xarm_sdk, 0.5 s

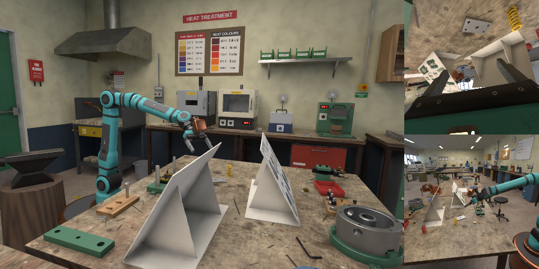R 816 -80 167, 68 -41 -60, 52 85 0, 110. Base. Camera 1287 -1185 445, -39 91 -17, 92 39 2
arm.set_servo_cartesian([816.5, -80.0, 167.3, 179.7, 52.9, 148.3])
arm.set_gripper_position(850)
base.move(0.0, 0.0, 0.0)

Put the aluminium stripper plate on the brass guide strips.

arm.set_servo_cartesian([871.1, -69.9, 104.3, 180.3, 48.0, 127.1])
arm.set_gripper_position(846)
base.move(0.0, 0.1, 0.0)
